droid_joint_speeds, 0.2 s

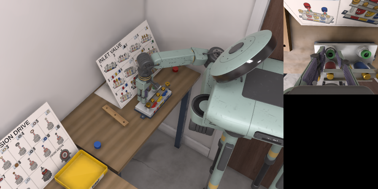R joints 89 97 -76 127 -76 97 -126, 559 -155 829, 0 0 -100, -25 -97 0, 31. Torso joints 550. Base. Camera 175 967 2178, 22 -63 -75, -94 -35 2

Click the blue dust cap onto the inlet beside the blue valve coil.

[-0.01, 0.02, 0.04, -0.02, 0.04, 0.02, 0.01, 0.69, 0.001, 0.000, 0.000, 0.00]
